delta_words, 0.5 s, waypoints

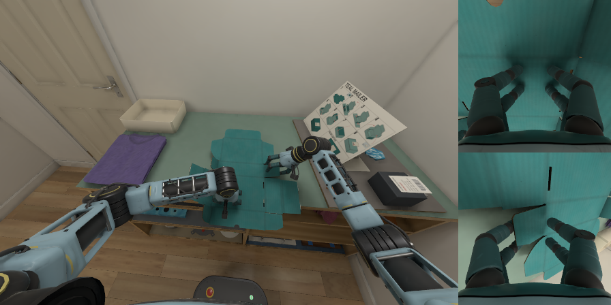R 199 556 427, -45 86 23, -89 -46 -2, 37, tips 19 -27 131, 19 26 131, -19 26 131, -19 -26 131. L -6 598 299, 2 97 23, -100 0 9, 36, tips 18 26 131, 19 -26 131, -19 -25 131, -19 26 131. Base. Camera 615, 0 73 69, 100 0 0

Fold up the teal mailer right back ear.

R left 72 down 1 away 16 tipnear 13 cw 3 tipright 20 close 1t500500501m500500500r500500500 L left 1 down 9 away 5 tipnear 12 tipleft 1 close 1t500499500i500499501m500497501r500500500 B500500500
